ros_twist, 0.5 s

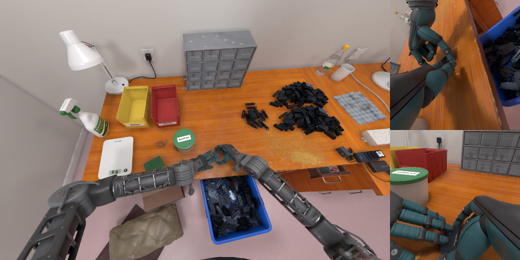R 405 -161 765, 3 51 -86, 100 0 4, 39, tips 19 9 125, 17 80 126, 6 45 63, -10 43 56. L 371 -40 754, 21 19 -96, -36 93 10, 36, tips 55 -104 74, 26 -150 88, 3 -160 93, -17 -145 98. Base. Head -9 63. Camera 224 -8 1472, 45 -7 -89, -15 -99 0

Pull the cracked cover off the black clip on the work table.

right_twist: {linear: {x: 0.000, y: -0.003, z: 0.002}, angular: {x: 0.00, y: 0.00, z: 0.00}}
right_gripper: {position: 0.023}
right_thumb: {thumb_x: 0.000, thumb_y: 0.000, thumb_z: 0.000}
right_index: {index_x: 0.000, index_y: 0.000, index_z: 0.000}
right_middle: {middle_x: 0.000, middle_y: 0.000, middle_z: 0.000}
right_ring: {ring_x: 0.000, ring_y: 0.000, ring_z: 0.000}
left_twist: {linear: {x: -0.002, y: 0.005, z: -0.009}, angular: {x: 0.00, y: 0.00, z: 0.00}}
left_gripper: {position: 0.021}
left_thumb: {thumb_x: 0.000, thumb_y: 0.000, thumb_z: 0.000}
left_index: {index_x: 0.001, index_y: 0.019, index_z: 0.012}
left_middle: {middle_x: 0.002, middle_y: 0.024, middle_z: 0.014}
left_ring: {ring_x: 0.000, ring_y: 0.000, ring_z: 0.000}
cmd_vel: {linear: {x: 0.000, y: 0.000}, angular: {z: 0.000}}
head: {pan: 0.00, tilt: 0.00}
